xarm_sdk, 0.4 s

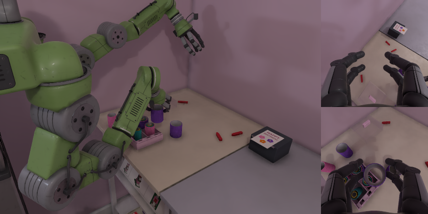R 515 58 150, 47 45 -76, 70 -71 0, 51, tips 18 -34 147, 18 33 146, -18 34 147, -18 -33 147. L 788 118 345, 37 -53 -76, -82 -57 0, 45, tips 18 31 146, 18 -31 147, -18 -31 146, -18 31 146. Base. Camera -31 -724 654, 51 72 -47, 81 -58 1
right.set_servo_cartesian([514.8, 57.9, 149.8, 179.7, -40.4, 44.6])
right.set_gripper_position(341)
right.move_thumb(18.4, -33.7, 147.0)
right.move_index(18.4, 32.9, 146.0)
right.move_middle(-18.4, 34.2, 146.6)
right.move_ring(-18.4, -33.5, 147.0)
left.set_servo_cartesian([787.9, 118.0, 344.8, 179.8, -40.1, -55.0])
left.set_gripper_position(306)
left.move_thumb(18.4, 30.8, 146.4)
left.move_index(18.4, -30.7, 146.8)
left.move_middle(-18.4, -31.0, 146.2)
left.move_ring(-18.4, 30.8, 146.2)
base.move(0.0, 0.0, 0.0)

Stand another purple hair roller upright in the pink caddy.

right.set_servo_cartesian([482.0, 66.8, 145.2, 180.2, -39.9, 44.5])
right.set_gripper_position(340)
right.move_thumb(18.4, -33.1, 146.4)
right.move_index(18.4, 33.2, 146.1)
right.move_middle(-18.4, 31.6, 146.5)
right.move_ring(-18.4, -31.3, 146.2)
left.set_servo_cartesian([788.0, 118.0, 344.8, 179.9, -40.2, -55.0])
left.move_thumb(18.4, 30.5, 146.2)
left.move_index(18.4, -30.8, 146.0)
left.move_middle(-18.4, -31.3, 146.3)
left.move_ring(-18.4, 30.5, 146.1)
base.move(0.1, 0.0, 0.0)
